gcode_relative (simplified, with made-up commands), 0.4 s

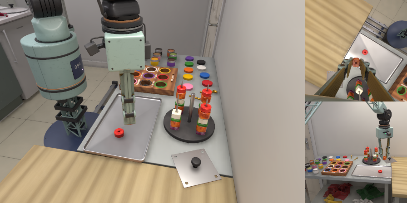R 623 -558 1001, -1 -1 -100, -37 93 0, 31. Camera 768 -981 1365, -14 79 -59, 98 18 1

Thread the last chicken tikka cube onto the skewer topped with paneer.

G91 G1 X66.0 Y46.7 Z40.9 A-0.2 B0.1 C-12.4 S27.9
